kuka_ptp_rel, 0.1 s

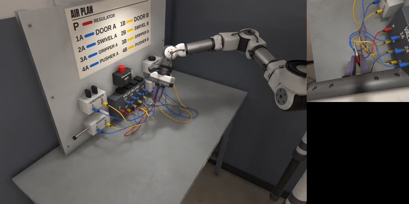R joints 50 103 -96 98 -58 63 -49, 765 92 996, 0 46 -89, 100 -1 0, 13. Torso joints 681. Base. Camera 288 804 1576, 47 -67 -57, -82 -57 0

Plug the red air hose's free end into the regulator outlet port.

PTP_REL {A1 -0.08, A2 2.35, A3 -0.96, A4 1.24, A5 -1.20, A6 -3.41, A7 8.20}
GRIP(0.0)
